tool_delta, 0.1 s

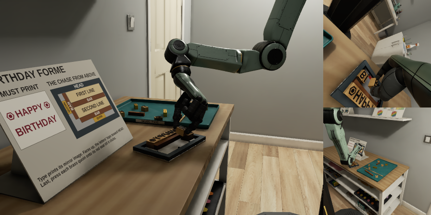R 68 287 896, -38 87 -30, 79 14 -59, 13, tips 19 34 149, 20 78 150, 8 54 76, -13 51 68. Base. Camera 349, 0 24 97, 100 0 0

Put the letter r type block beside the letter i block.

R506501512501500502487t501511497i501489497m500499501r500500500
